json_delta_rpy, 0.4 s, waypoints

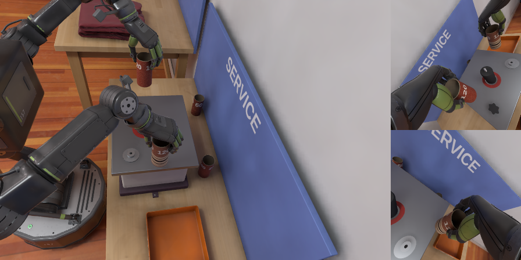R 543 -208 367, 0 0 -100, 99 12 0, 47, tips 15 15 124, 21 76 126, 4 77 126, -12 70 122, -27 72 109. L 486 72 442, -1 1 -100, -90 44 1, 47, tips 15 -17 124, 21 -79 125, 4 -79 125, -13 -73 122, -28 -75 109. Base. Camera 506 -619 957, 19 60 -77, 98 -11 16

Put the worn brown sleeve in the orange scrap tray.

{"right": {"position": {"x": 31.8, "y": -94.8, "z": -112.7}, "rotation": {"roll": 0.1, "pitch": -0.2, "yaw": -12.1}, "grip": 0.34, "thumb": {"thumb_x": 1.1, "thumb_y": 17.8, "thumb_z": -2.1}, "index": {"index_x": -1.0, "index_y": -11.1, "index_z": -1.4}, "middle": {"middle_x": 0.2, "middle_y": -6.0, "middle_z": -1.2}, "ring": {"ring_x": 0.0, "ring_y": -0.3, "ring_z": 0.0}, "little": {"little_x": 0.1, "little_y": -0.2, "little_z": 0.0}}, "left": {"position": {"x": 1.9, "y": -116.0, "z": 16.6}, "rotation": {"roll": 0.2, "pitch": -0.4, "yaw": -4.3}, "grip": 0.34, "thumb": {"thumb_x": 0.8, "thumb_y": -16.9, "thumb_z": -3.0}, "index": {"index_x": 0.3, "index_y": 9.3, "index_z": -1.0}, "middle": {"middle_x": 0.4, "middle_y": 7.3, "middle_z": -1.3}, "ring": {"ring_x": 0.0, "ring_y": -0.4, "ring_z": 0.0}, "little": {"little_x": 0.1, "little_y": -0.4, "little_z": 0.0}}, "base": {"forward": -0.1, "left": 0.1, "turn_left": 0.0}}
